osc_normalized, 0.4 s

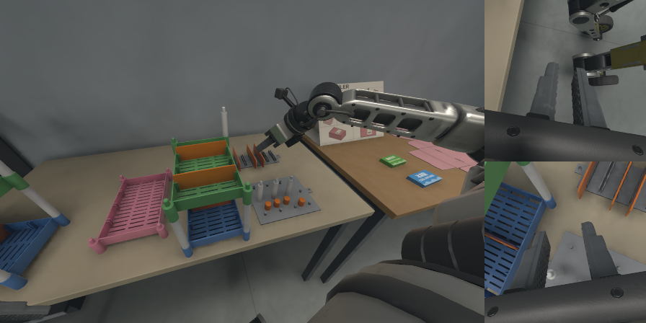R 455 -321 206, 61 22 -76, 34 -94 0, 34. L 298 190 156, -15 -55 -82, -96 27 0, 16. Base. Head -30 37. Camera 115 -44 470, 69 -40 -61, -50 -86 0

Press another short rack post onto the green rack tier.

[-0.365, -0.318, -0.325, -0.006, 0.006, 0.097, 0.39, 0.000, 0.000, 0.000, 0.000, 0.000, 0.000, 0.72, 0.000, 0.000, 0.000, 0.000, 0.000]
